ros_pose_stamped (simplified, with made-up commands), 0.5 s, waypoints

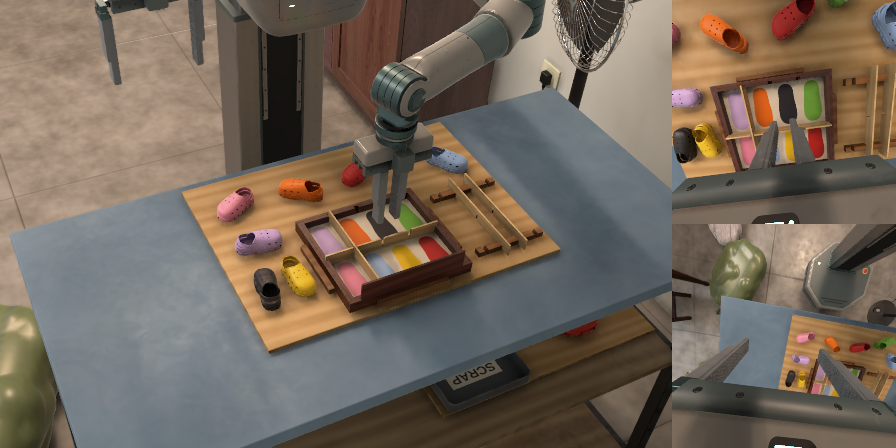R 389 -436 329, 0 0 -100, 0 100 0, 128. L 626 -121 78, 0 -1 -100, 3 100 -1, 22. Base. Camera 1600 -783 1118, -64 37 -68, 47 88 4
right_pose: {position: {x: 0.3894, y: -0.4365, z: 0.3289}, orientation: {x: 0.000, y: -1.000, z: -0.001, w: 0.001}}
right_gripper: {position: 0.1280}
left_pose: {position: {x: 0.6264, y: -0.1208, z: 0.0776}, orientation: {x: 0.013, y: 1.000, z: -0.003, w: 0.001}}
left_gripper: {position: 0.0221}
base: {forward: 0.0000, left: 0.0000, turn_left: 0.000}

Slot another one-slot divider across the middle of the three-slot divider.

right_pose: {position: {x: 0.3891, y: -0.4369, z: 0.3288}, orientation: {x: 0.000, y: -1.000, z: -0.001, w: 0.001}}
left_pose: {position: {x: 0.6308, y: 0.0648, z: 0.0589}, orientation: {x: 0.014, y: 1.000, z: -0.002, w: -0.001}}
base: {forward: -0.0001, left: 0.0000, turn_left: -0.001}
